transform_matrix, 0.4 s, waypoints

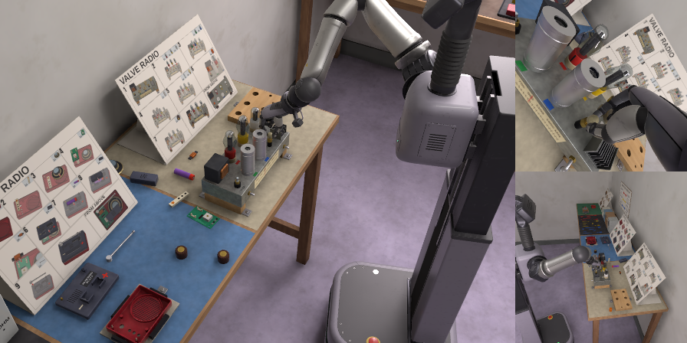R 474 -79 131, 0 0 -100, 99 -15 0, 2, tips 12 29 105, 14 51 105, 5 37 61, -8 35 54. Base. Camera 311 1227 1289, 11 -70 -71, -99 -16 1
matrix: 0.154 0.988 -0.001 0.474 0.988 -0.154 -0.001 -0.079 -0.001 -0.001 -1.000 0.131; gripper: 0.002; thumb: 0.012 0.029 0.105; index: 0.014 0.051 0.105; middle: 0.005 0.037 0.061; ring: -0.008 0.035 0.054
base: 0.000 0.000 0.000

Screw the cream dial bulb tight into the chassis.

matrix: 0.154 0.988 -0.001 0.474 0.988 -0.154 -0.001 -0.078 -0.001 -0.001 -1.000 0.131; gripper: 0.010; thumb: 0.013 0.023 0.105; index: 0.013 0.057 0.105
